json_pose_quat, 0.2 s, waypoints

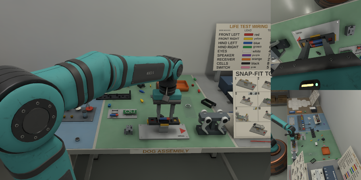R 505 -170 99, 0 0 -100, -29 96 0, 43. Camera -208 -238 616, 84 24 -48, 27 -96 0
{"arm": {"position": [0.505, -0.170, 0.099], "rotation": [0.002, 0.149, -0.989, 0.000], "gripper": 0.043}}

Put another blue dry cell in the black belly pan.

{"arm": {"position": [0.505, -0.170, 0.095], "rotation": [0.000, 0.149, -0.989, 0.010], "gripper": 0.037}}
